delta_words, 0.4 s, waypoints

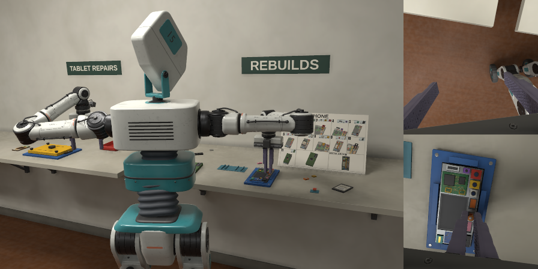R 295 570 1552, 0 100 1, 92 0 -40, 12. L -568 437 1603, 0 100 0, 99 0 -11, 128. Base. Camera 616, -1 24 97, 100 4 0

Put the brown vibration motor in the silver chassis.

R right 1 down 4 near 1 tipaway 0 close 3 L right 0 B500500500
